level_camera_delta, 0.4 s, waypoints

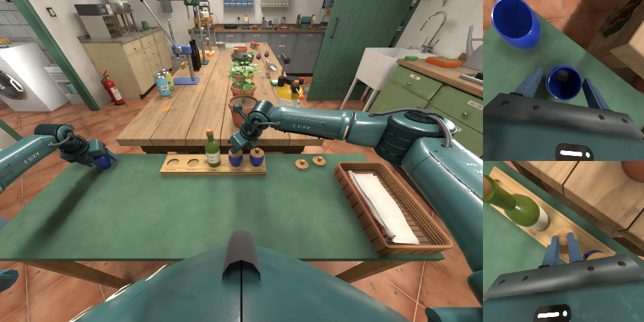R -22 400 466, -37 86 34, 67 -1 74, 17. L -573 465 468, -15 91 40, 93 -1 38, 78. Base. Head 0 45. Camera 1298, 0 71 71, 100 0 0

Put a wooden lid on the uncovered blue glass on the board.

R500502500500500500497 B500500500 E501499
